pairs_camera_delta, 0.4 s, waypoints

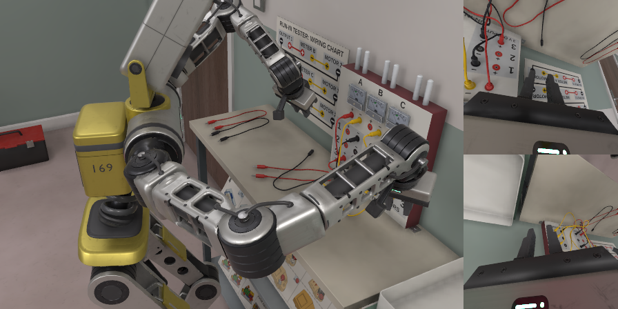R 328 102 906, 25 54 80, -86 -25 44, 23. L 201 -126 1318, 34 37 87, -71 -50 49, 23. Base. Camera 798, -1 -85 -52

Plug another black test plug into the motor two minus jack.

R: position x=+0 y=+0 z=+0 rotation rx=+0.0 ry=+0.0 rz=+0.1 | L: position x=+44 y=+56 z=+133 rotation rx=-4.7 ry=-4.7 rz=-11.5
